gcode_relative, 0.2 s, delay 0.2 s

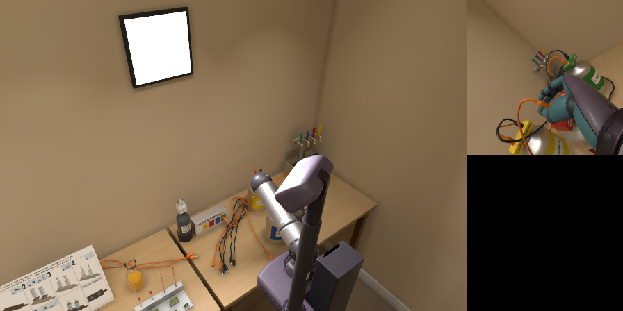R 524 -362 1056, 100 1 -4, 1 -100 7, 9, tips 14 34 124, 24 57 125, 6 58 125, -10 43 56, -22 42 51. Base. Camera -434 683 2266, 67 -47 -58, -57 -82 0

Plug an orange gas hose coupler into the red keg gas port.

G91 G1 X0.0 Y0.0 Z0.0 A0.0 B0.0 C0.0 S0.0
M100 (thumb) 1.8 -0.4 -0.4
M100 (index) -0.2 -1.4 -0.8
